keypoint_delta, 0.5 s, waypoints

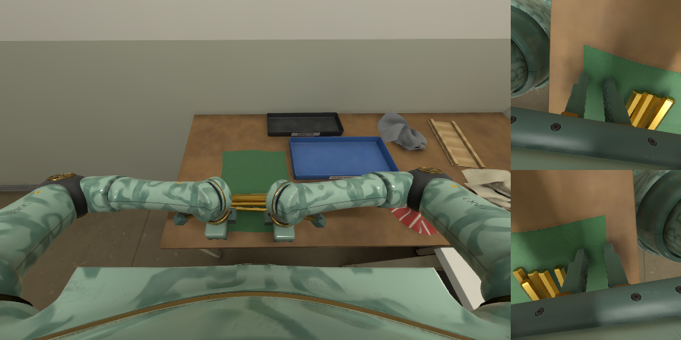R 70 533 128, 1 100 0, 1 0 -100, 22. L -95 532 132, -1 100 -1, 0 1 100, 21. Base. Head 0 58. Camera 546, 0 85 53, 100 0 0

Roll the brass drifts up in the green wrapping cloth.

R500502500500501500500501500 L500504499500501501500501501 B500500500 E500500
